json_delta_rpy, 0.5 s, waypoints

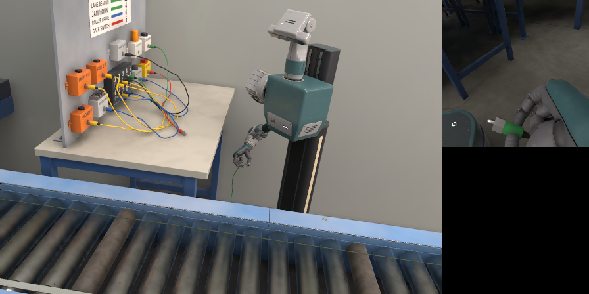R -85 -365 505, 25 66 -71, 93 -37 -1, 2, tips 19 34 106, 19 57 108, 6 45 63, -10 43 56, -22 42 51. Base. Camera 1139 989 1486, -56 -71 -43, -81 58 9

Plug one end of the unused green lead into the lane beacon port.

{"arm": {"position": {"x": -0.2, "y": 0.0, "z": 1.0}, "grip": 0.00, "thumb": {"thumb_x": 1.6, "thumb_y": 15.1, "thumb_z": -8.8}, "index": {"index_x": 2.4, "index_y": -15.1, "index_z": -9.2}, "middle": {"middle_x": 0.0, "middle_y": 0.0, "middle_z": 0.1}, "ring": {"ring_x": -0.2, "ring_y": 0.4, "ring_z": -0.3}, "little": {"little_x": 0.5, "little_y": -0.1, "little_z": 0.0}}}
